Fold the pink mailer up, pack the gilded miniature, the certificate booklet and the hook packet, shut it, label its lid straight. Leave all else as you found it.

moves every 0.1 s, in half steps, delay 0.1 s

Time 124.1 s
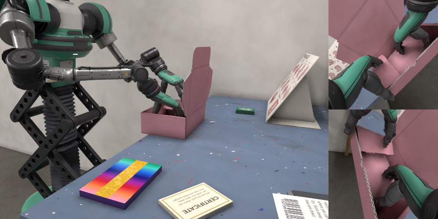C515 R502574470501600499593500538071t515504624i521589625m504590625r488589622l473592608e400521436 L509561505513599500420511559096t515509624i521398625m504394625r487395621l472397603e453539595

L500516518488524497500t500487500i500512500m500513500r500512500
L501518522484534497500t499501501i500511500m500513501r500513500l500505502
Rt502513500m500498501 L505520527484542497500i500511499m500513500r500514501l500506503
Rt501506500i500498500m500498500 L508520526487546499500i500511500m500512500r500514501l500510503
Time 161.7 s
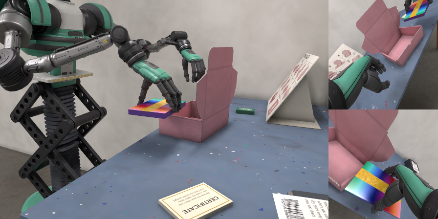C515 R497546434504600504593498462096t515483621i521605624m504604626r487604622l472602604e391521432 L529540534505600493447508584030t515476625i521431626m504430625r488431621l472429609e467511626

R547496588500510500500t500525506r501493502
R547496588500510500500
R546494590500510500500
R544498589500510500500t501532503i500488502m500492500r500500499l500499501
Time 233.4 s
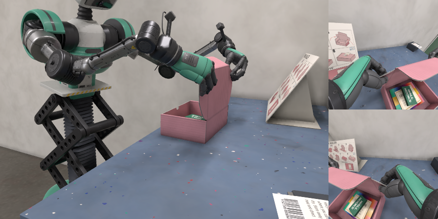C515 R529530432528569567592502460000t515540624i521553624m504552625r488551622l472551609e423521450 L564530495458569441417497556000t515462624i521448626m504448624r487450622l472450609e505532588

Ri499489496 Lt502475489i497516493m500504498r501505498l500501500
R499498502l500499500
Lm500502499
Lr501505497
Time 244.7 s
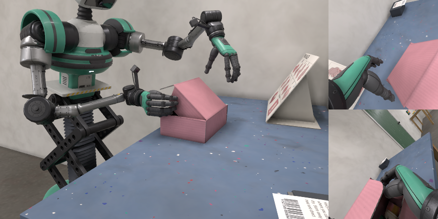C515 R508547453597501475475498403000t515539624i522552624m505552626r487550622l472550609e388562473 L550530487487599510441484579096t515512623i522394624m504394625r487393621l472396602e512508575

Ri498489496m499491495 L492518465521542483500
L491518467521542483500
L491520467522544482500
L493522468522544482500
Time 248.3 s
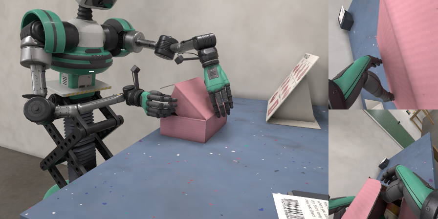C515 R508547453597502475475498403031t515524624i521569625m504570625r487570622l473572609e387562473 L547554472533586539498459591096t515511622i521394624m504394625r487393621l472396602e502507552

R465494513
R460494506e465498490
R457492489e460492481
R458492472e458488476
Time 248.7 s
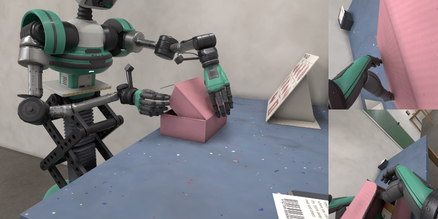C515 R501546455597502475475498403030t515524624i521569625m504569625r487570622l473572609e381563473 L547554472533586539499459591096t515510623i521394624m504394625r487393621l472396602e501507552

R462490458e459486474 Lt503498501
R469492457e465488479
R479494468e475494493
R489496482e484498501 Lt504498500
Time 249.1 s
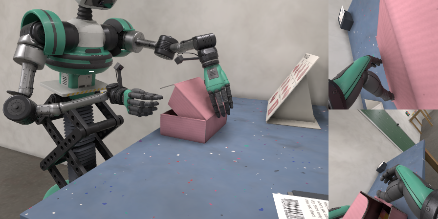C515 R493545447597502475475498403030t515524624i521569625m504569625r487570622l473572609e373560468 L547554472533586539499459591096t515510623i521394624m504394625r487393621l472396602e501507552

R494496493
hold
Lt504498501
Lt504498501
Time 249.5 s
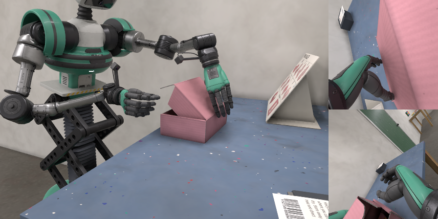C515 R491544445597502475475498403030t515524624i521569625m504569625r487570622l473572609e370560468 L547554472533586539499459591096t515509623i521394624m504394625r487393621l472396602e501506552

hold
R500498500498500504500t500505500i500495500m500496500r500496500l500496500
R497496501494502508500m500495500r500495500l500495500 Lt504498500
R496494505488504516500t500505500i500495500m500495500r500495500 Lt504499500
R491490509481508526500t500505500i500494500m500495500r500495500l500495500 L499502502498498499500
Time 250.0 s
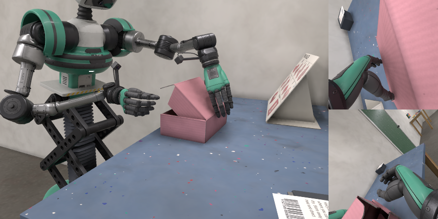C515 R491544445597504475475495403024t515527624i521566626m504567625r487567622l473569609e371559467 L547554472533586539499459591096t515510623i521394624m504394625r487393621l472396602e501506552

R490486511476510537500i500495500m500495500r500495500l500495500 Lt504498501
R490484513473510543500t499504500i500494500m500495500r500495500l500495500e515494487 L499502502497498501500
R490484513471510544500t499505500i500494500m500495500r500495500l500495500e518494484 L501502503496498500500t505498501
R490484513469510543500t500505500i500494500m500495500r500495500l500494500e521496488 Lt506498501i499500500
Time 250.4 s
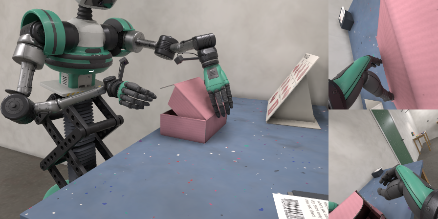C515 R489542447591523467473473407013t515532625i521560626m504561625r487561622l473563609e373559466 L547554472533586539498460591096t514510623i521394624m504394625r487393621l472396602e502507552

R491484514471510544500t500505500i500494500m500495500r500495500l500494500e524498491 L503504504497496501500
R491484514470510546500t500505500i500494500m500495500r500495500l500494500e526496492 L503504504497496501500i499500500
R493486514470510546500t500505500m500495500r500495500l500495500e525494494 L500502504496498500500t507499500i501500500
R493486514469508543500t500505500m500496500r500496500e523494493 L500504504496498500500i501500500
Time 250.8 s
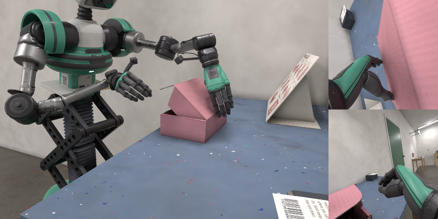C515 R486539449575544451482443420000t515538625i521552626m504554626r487554622l473555610e377558464 L547554472533587538497461592096t514510623i520394624m504394625r487393621l472396602e502507553

R492486521469504538500t500504499i500497499m500498500e516492490
R491488529469492534500t502516494i499491496m500496498e500490482 L502502501496498498500
R491486538471480528500t502521491i499488495m501494497e481482474 L502498501t502498501
R491488547471468524500t502515494i499491496m500496498 Lt501498501
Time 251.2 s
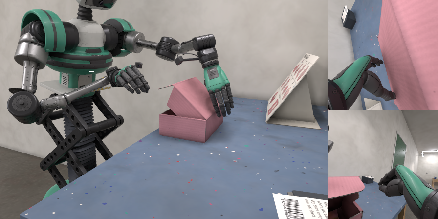C515 R484537454563550441501423436000t514543624i521551626m504550625r487551622l473553609e380556461 L548554473533587537496463593096t519510623i521396625m504394625r487393621l472396602e503508555

R497486554473462520500t501506498i499495498m500499499 Lt500498501
R502488556474460517500t501501499i499498499m499500500 Lt499499500
R515488553479464512500t501501499m501500500
R531490548482472509500 Lt499499499
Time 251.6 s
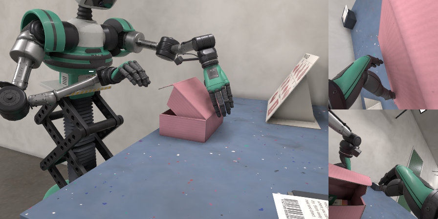C515 R484534466571549449527415456000t514543624i521552626m503550625r487551622l473553609e374551455 L548554473533587537495463593096t518509623i521396625m504394625r487393621l472396602e503508555

R544492543486480507500m501500500e535500496 Lt499499500
R554492541489484506500e547504502 Lt499499500
R556494541489486504500e551504508
R555492539490486502500e549504509
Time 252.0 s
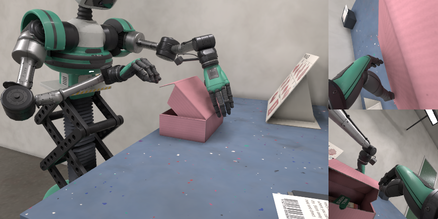C515 R494532475575548455537412469000t515542623i521551626m505550625r487551622l473553609e380551454 L548554473533587537495463593096t516508623i521396625m504394625r487393621l472396602e503508555

R546494533492488503500e540502508
R533496524495490502500e531500505 Lt501499500
R519496516497494501500t500502499
hold
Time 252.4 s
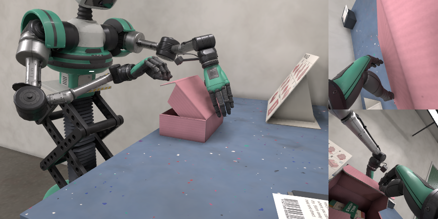C515 R503531481578547458541412477000t515542623i521551626m505550625r487551622l473553609e389551456 L548554473533587536495463593096t515508623i521396625m504394625r487393621l472396602e503508555

R502498501
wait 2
Lt502499501
hold
L497500501
hold
Lt503500500
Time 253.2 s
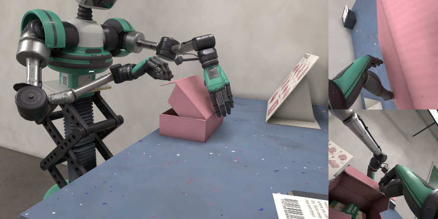C515 R504531482578547458541412477000t514541623i521551625m505550625r487551622l473553609e390551456 L548554473533587536495463593096t515508623i521396625m504394625r487393621l472396602e503508555

hold
Rt501503500
Lt504500500
hold
R500502500
R503506499 Lt504500500
R505516498t500503499
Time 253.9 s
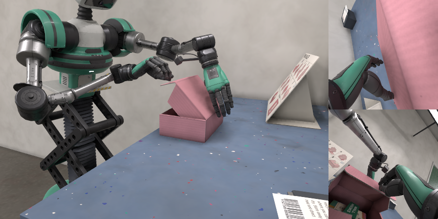C515 R504532482578547458541412477000t515542624i521551626m505550625r487551622l473553609e390551456 L547554473533587537496463593096t515508623i521396625m504394625r487393621l472396602e503508555

R506524496 Lt505500500
R509528495
R509528495
R509526495
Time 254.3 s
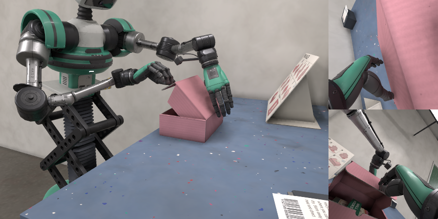C515 R505537481578547458541412477000t514543624i521552626m505551625r487551622l473553609e389552457 L547554473533587536496463593096t515508623i521396625m504394625r487393621l472396602e503508555

R509524495
R509522495
R510520493
R512520493t500501499
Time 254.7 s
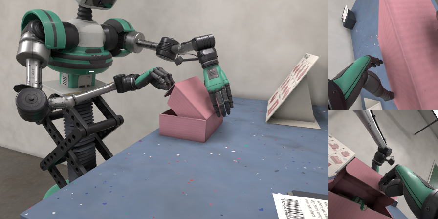C515 R507541480578547458541412477000t514543624i521552626m505551625r487551622l473553609e389553458 L547554473533587536496463593096t516508623i521396625m504394625r487393621l472396602e503508555

R512520493i500497499 Lt503500500
R511522494e505496498 L498500499497496501500
R509522495 L497502501496496500500t502500500
R506524496 L497504501492494498500
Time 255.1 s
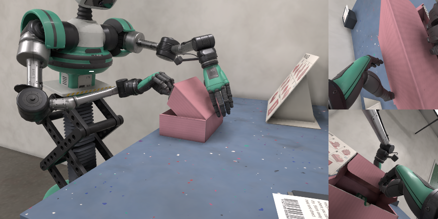C515 R509546479578547458541412477000t514542623i522551626m505551625r487551622l473553609e389553458 L547554473532588536494464593096t516508623i521396625m504394625r487393621l472396602e503509556

R500526500 L498506504489494499500
R496526503t501503499 L497506505489494499500
R495526502 L497508505489494499500
R494526504 L499508506487494499500
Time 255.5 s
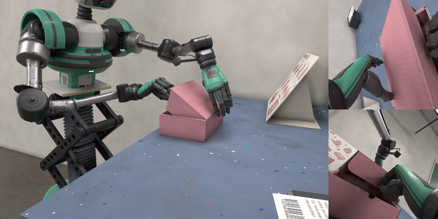C515 R509551479578547458541412477000t514542623i522551625m505551625r487551622l473553609e389553459 L546555473532590531491470595096t514509622i521396625m504394625r487393621l472396602e505511560

R491524505 L500510504487494499500
R489518506 L500510504489494499500
R483510508 L500512504489496499500
R478500510 L502512505489498499500
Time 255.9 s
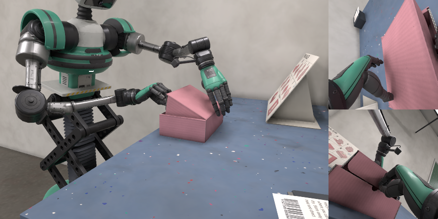C515 R506556480578547458541412477000t514541623i522550625m505551625r487551622l473553609e386554460 L546555474531591526487477597096t513509622i521396625m504394625r487393621l472396602e507513564

R472490509 L501514507489498499500
R470484503 L501514507489498499500
R468482494e474488479 L501514507487498499500t506498501
R469482486 L504512506486498498500
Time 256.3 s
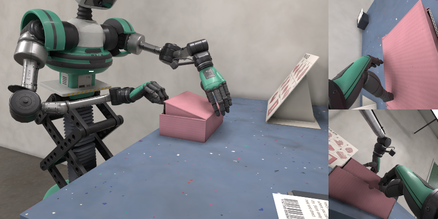C515 R500554481578547458541412477000t514542623i522551625m505551625r487551622l473553609e382554459 L545556474532593520486483598096t513509622i521396625m504394625r487393621l472396602e508515568

R475484484 L504514506486498498500
R482488487 L502514505486498498500
R491492491 L501514507487500499500
R497496496 L502506505489500499500
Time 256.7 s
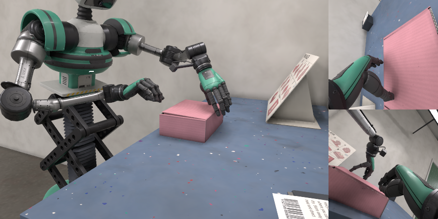C515 R495551478578547458541412477000t514542623i522551625m505551625r487551622l473553609e377552455 L545558474533593513485492599096t515509623i521396625m504394625r487393621l472396602e508518573

L503496504
L502482501500500500500
L501460498504500502500
L501444498506500501500t498503500
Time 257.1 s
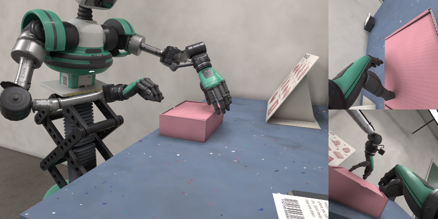C515 R495551478578547458541412477000t514542623i522551625m505551625r487551622l473553609e376551455 L546557475533594511485494599096t518508623i521396625m504394625r487393621l472396602e509519575

L501442498509500500500t497504500
L501452498508500502500t497504500
L501466498t498502500
L500482500502500501500
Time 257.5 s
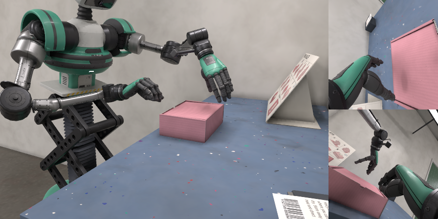C515 R495550478578547458541412477000t514542623i522551625m505551625r487551622l473553609e376551455 L546545474532593516485488598096t516512623i521396625m504394625r487393621l472396602e509513570

L499490502
hold
hold
hold
B501498501
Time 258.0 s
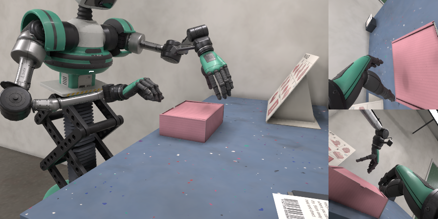C515 R495550478578547458541412477000t514542623i522551625m505551625r487551622l473553609e376551455 L546543474532593516485488598096t515512623i521396625m504394625r487393621l472396602e509512570

B503492502
B507483504
R498500495500500500500 B510474507
L497502492503500499500 B514466509
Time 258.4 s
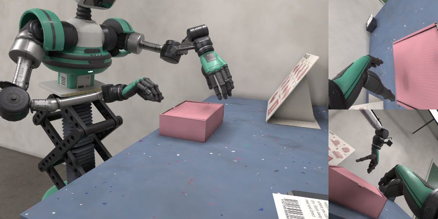C515 R495550475578547459541412478000t514542623i522551625m505551625r487551622l473553609e376551451 L546543472532593516484488598096t515512623i521396625m504394625r487393621l472396602e509512567

B517458511
B520452513
B521447515
B523443515
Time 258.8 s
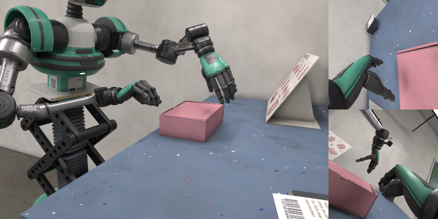C515 R493550461579547461542412479000t514542623i522551625m505551625r487551622l473553609e376551432 L544543459531593518481487597096t515512623i521396625m504394625r487393621l472396602e504512552

B525438516
B527436517
B527434518
B527434518
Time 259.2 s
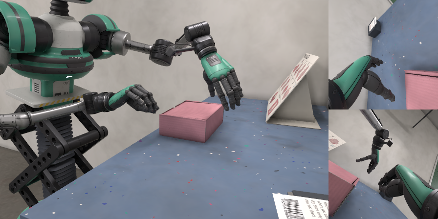C515 R491550435581547466543412481000t514542623i522551625m505551625r487551622l473553609e376551404 L542543436530593520476487596096t515512623i521396625m504394625r487393621l472396602e498512530

B527435517
B526438517
B525441516
Rt501504500i499497499 B523444515
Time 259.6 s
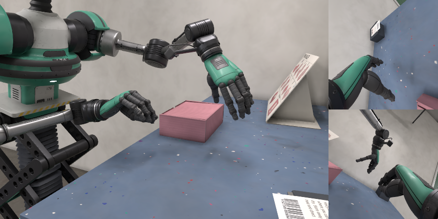C515 R491550411583547470544412484000t514542623i522551625m505551625r487551622l473553609e377551374 L542543414529593522471487595096t515512623i521396625m504394625r487393621l472396602e493512506

B520449513
B517456512
B515463510
Rt501503499i500497499 B512471508
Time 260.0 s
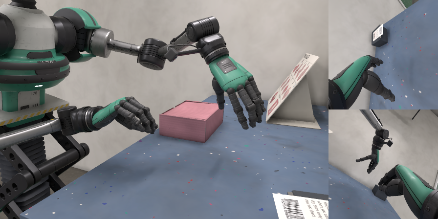C515 R492551392584547473545412485000t514542624i521552626m505551625r487551622l473553609e379551350 L542543398529593523468487594096t515512623i521396625m504394625r487393621l472396602e490512487

B509479505
B505488503
hold
hold
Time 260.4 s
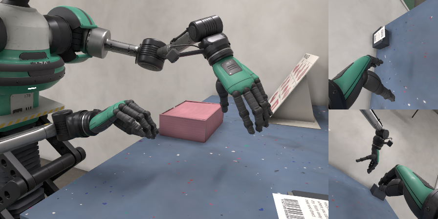C515 R493551385584547474545412486000t515542624i522552626m505551625r487551622l473553609e381551340 L543543392528593523466487593096t515512623i521396625m504394625r487393621l472396602e489512479

hold
hold
hold
hold
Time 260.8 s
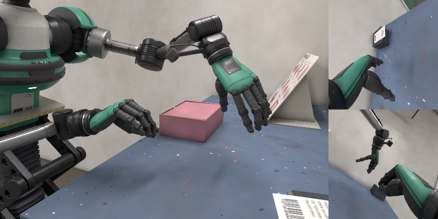C515 R493550386584547474545412486000t515542624i522552626m505551625r487551622l473553609e381551340 L543543393528593523466487593096t515512623i521396625m504394625r487393621l472396602e489512479

hold
hold
R508496488t500502499i499498499
R519492469501500503500t500495499i500504500m499505500r500506500l499506500
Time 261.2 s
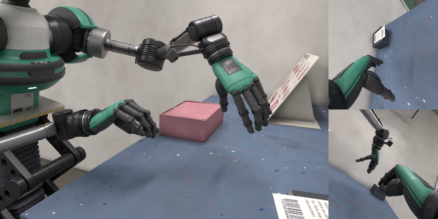C515 R493550386584547474545412486000t515542624i522552626m505551625r487551622l473553609e381551340 L543543393528593523466487593096t515512623i521396625m504394625r487393621l472396602e489512479

R533486445502498505500t500486500i501512500m499512500r500514500l498512500
R543482427503498508500t500482500i500516501m500516500r500518501l500513500
R550480413503498508500i500515500m500514500r500513500l500513500e507458461
R554478408503498508500i499508499l500509500e512454461
